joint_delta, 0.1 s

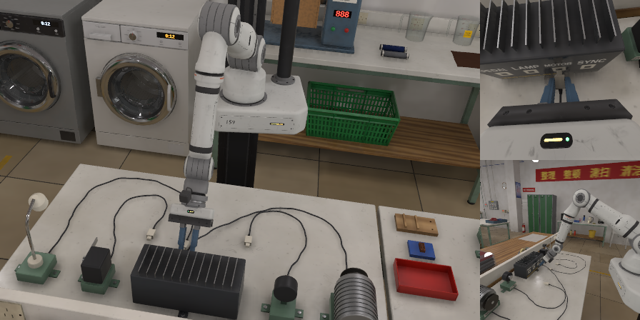R joints 15 54 108 -9 -21 5, 676 -152 55, 62 -11 -78, -17 -99 0, 19. Torso joints 594. Camera 1617 -79 998, -82 4 -56, 1 100 6

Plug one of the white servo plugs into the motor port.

R499502492499506502481
